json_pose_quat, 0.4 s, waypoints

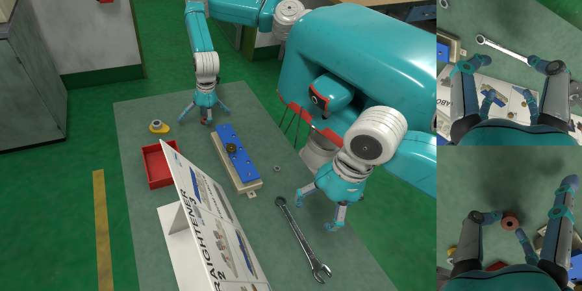R 357 -287 24, 1 0 -100, 24 97 0, 36, tips 0 -24 123, 92 0 112, 0 25 123, -96 0 109. L 375 208 169, 0 -1 -100, -82 57 0, 80, tips 0 47 123, 46 0 123, 0 -47 123, -47 0 123. Base. Camera 724 286 640, -40 -53 -75, -83 56 5
{"right": {"position": [0.357, -0.287, 0.024], "rotation": [0.004, 0.121, 0.993, -0.001], "gripper": 0.036, "thumb": [0.000, -0.024, 0.123], "index": [0.092, 0.000, 0.112], "middle": [0.000, 0.025, 0.123], "ring": [-0.096, 0.000, 0.109]}, "left": {"position": [0.375, 0.208, 0.169], "rotation": [0.003, 0.462, -0.887, 0.002], "gripper": 0.080, "thumb": [0.000, 0.047, 0.123], "index": [0.046, 0.000, 0.123], "middle": [0.000, -0.047, 0.123], "ring": [-0.047, 0.000, 0.123]}, "base": [0.000, 0.000, 0.000]}

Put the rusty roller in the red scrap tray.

{"right": {"position": [0.358, -0.286, 0.015], "gripper": 0.014, "thumb": [0.000, -0.014, 0.121], "index": [0.095, 0.000, 0.109], "middle": [0.000, 0.015, 0.120], "ring": [-0.094, 0.000, 0.110]}}
